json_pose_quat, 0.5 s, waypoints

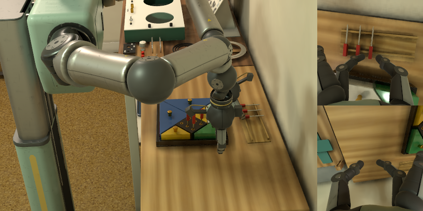R 472 -255 154, 1 9 -100, 3 100 9, 30, tips 0 -25 145, 23 102 130, 0 23 146, -23 103 129. L 589 60 42, 43 9 -90, 7 -100 -6, 25, tips 0 23 145, 23 -103 129, 0 -20 147, -23 -103 129. Camera 306 -1386 1036, 0 84 -55, 100 -3 -4
{"right": {"position": [0.472, -0.255, 0.154], "rotation": [0.002, 0.014, 0.999, 0.048], "gripper": 0.030, "thumb": [0.000, -0.025, 0.145], "index": [0.023, 0.102, 0.130], "middle": [0.000, 0.023, 0.146], "ring": [-0.023, 0.103, 0.129]}, "left": {"position": [0.589, 0.060, 0.042], "rotation": [0.038, -0.974, -0.027, -0.220], "gripper": 0.025, "thumb": [0.000, 0.023, 0.145], "index": [0.023, -0.103, 0.129], "middle": [0.000, -0.020, 0.147], "ring": [-0.023, -0.103, 0.129]}}

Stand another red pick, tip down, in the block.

{"right": {"position": [0.471, -0.254, 0.154], "rotation": [0.000, 0.014, 0.999, 0.049], "index": [0.023, 0.102, 0.129], "middle": [0.000, 0.024, 0.146], "ring": [-0.023, 0.102, 0.129]}, "left": {"position": [0.589, 0.061, 0.026], "rotation": [0.036, -0.974, -0.030, -0.220], "gripper": 0.006, "thumb": [0.000, 0.014, 0.145], "index": [0.023, -0.102, 0.130], "middle": [0.000, -0.009, 0.147], "ring": [-0.023, -0.102, 0.129]}}
